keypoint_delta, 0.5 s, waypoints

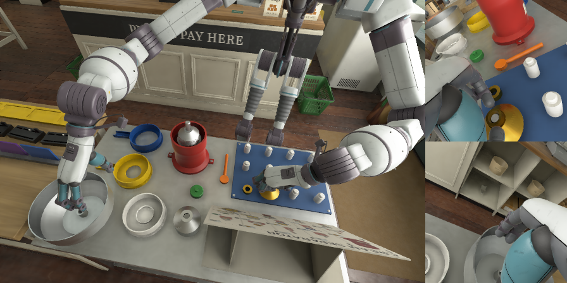R -326 555 284, 0 100 0, -34 0 -94, 107, tips 21 -6 153, 30 121 154, 6 121 155. L 228 672 347, 0 100 8, 100 0 -5, 20, tips 24 -30 133, 25 -86 135, 9 -55 92. Camera 712, 2 77 64, 100 -3 0

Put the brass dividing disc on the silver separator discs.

R500500500499499496502499504t500500500i500500500m500500500 L500501500493500500507500499t500495500i500505500m500500499
